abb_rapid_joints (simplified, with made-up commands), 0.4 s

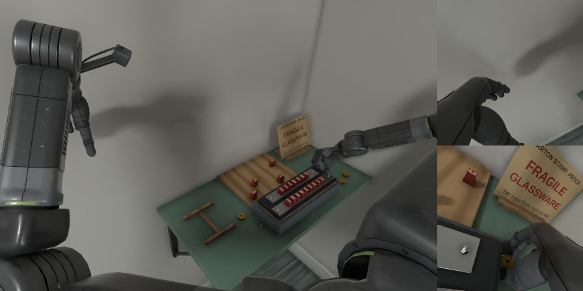R joints 50 75 -86 91 35 -32 68, 435 -486 15, 0 0 -100, 96 -28 0, 17, tips 15 31 124, 24 64 125, 7 63 125, -10 40 63, -21 40 57. L joints 75 39 -34 91 51 -104 27, 555 286 414, 0 0 -100, -100 0 0, 96, tips 15 12 123, 21 -106 124, 4 -106 125, -13 -107 122, -28 -104 102. Torso joints 350. Base. Camera 18 349 704, 66 -51 -56, -61 -79 0
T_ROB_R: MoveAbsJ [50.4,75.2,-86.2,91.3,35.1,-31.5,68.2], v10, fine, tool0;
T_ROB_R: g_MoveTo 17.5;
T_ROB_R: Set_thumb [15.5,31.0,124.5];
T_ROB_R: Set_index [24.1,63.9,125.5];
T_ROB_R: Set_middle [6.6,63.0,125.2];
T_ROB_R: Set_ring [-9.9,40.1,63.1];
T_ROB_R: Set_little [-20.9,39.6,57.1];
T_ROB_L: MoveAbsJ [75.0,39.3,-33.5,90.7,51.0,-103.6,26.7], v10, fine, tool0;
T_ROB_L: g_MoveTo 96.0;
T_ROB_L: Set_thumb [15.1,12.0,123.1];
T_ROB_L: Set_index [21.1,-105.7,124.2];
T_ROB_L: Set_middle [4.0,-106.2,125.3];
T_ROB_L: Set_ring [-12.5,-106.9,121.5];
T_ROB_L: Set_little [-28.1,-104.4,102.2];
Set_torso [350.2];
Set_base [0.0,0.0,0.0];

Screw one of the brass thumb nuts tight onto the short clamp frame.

T_ROB_R: MoveAbsJ [53.1,79.0,-84.6,97.9,38.3,-35.6,64.9], v100, fine, tool0;
T_ROB_R: g_MoveTo 1.7;
T_ROB_R: Set_thumb [17.1,49.0,118.9];
T_ROB_R: Set_index [22.4,55.2,122.8];
T_ROB_R: Set_middle [5.4,53.8,122.0];
T_ROB_R: Set_ring [-9.8,40.0,59.3];
T_ROB_R: Set_little [-20.7,39.6,54.2];
Set_base [0.0,-0.1,0.0];
